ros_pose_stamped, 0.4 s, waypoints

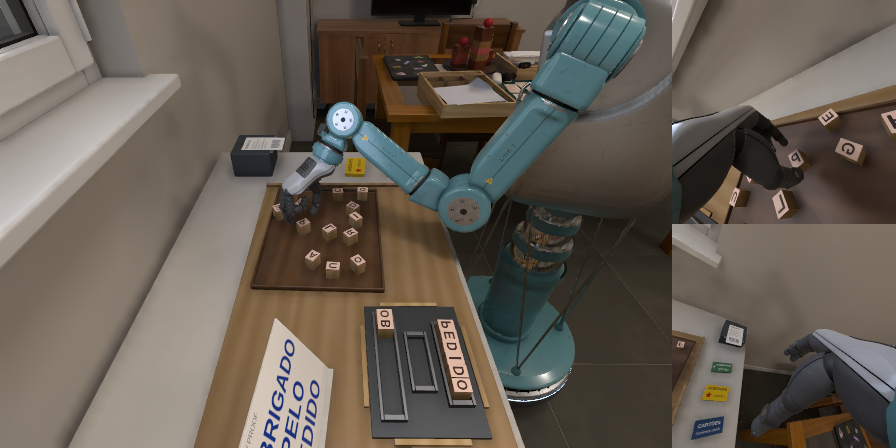R 478 74 448, 0 0 -100, 100 0 0, 96, tips 15 -12 123, 21 106 124, 4 106 125. L 483 434 66, 0 0 -100, -39 -92 1, 25, tips 15 -19 124, 15 -75 125, 6 -44 74. Base. Camera 83 921 555, 42 -65 -64, -84 -54 -1
right_pose: {position: {x: 0.4776, y: 0.0737, z: 0.4483}, orientation: {x: -0.708, y: -0.707, z: -0.002, w: 0.001}}
right_gripper: {position: 0.0960}
right_thumb: {thumb_x: 0.0150, thumb_y: -0.0120, thumb_z: 0.1231}
right_index: {index_x: 0.0212, index_y: 0.1056, index_z: 0.1243}
right_middle: {middle_x: 0.0040, middle_y: 0.1063, middle_z: 0.1253}
left_pose: {position: {x: 0.4825, y: 0.4337, z: 0.0659}, orientation: {x: 0.980, y: -0.199, z: -0.001, w: 0.002}}
left_gripper: {position: 0.0252}
left_thumb: {thumb_x: 0.0151, thumb_y: -0.0190, thumb_z: 0.1241}
left_index: {index_x: 0.0152, index_y: -0.0747, index_z: 0.1252}
left_middle: {middle_x: 0.0059, middle_y: -0.0437, middle_z: 0.0739}
base: {forward: 0.0000, left: 0.0000, turn_left: 0.000}

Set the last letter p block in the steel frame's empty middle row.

right_pose: {position: {x: 0.4771, y: 0.0738, z: 0.4483}, orientation: {x: -0.708, y: -0.707, z: -0.001, w: 0.002}}
left_pose: {position: {x: 0.4822, y: 0.4335, z: 0.0642}, orientation: {x: 0.981, y: -0.196, z: 0.001, w: -0.001}}
left_thumb: {thumb_x: 0.0152, thumb_y: -0.0188, thumb_z: 0.1241}
left_index: {index_x: 0.0152, index_y: -0.0747, index_z: 0.1251}
left_middle: {middle_x: 0.0059, middle_y: -0.0438, middle_z: 0.0741}
base: {forward: -0.0001, left: 0.0000, turn_left: 0.000}
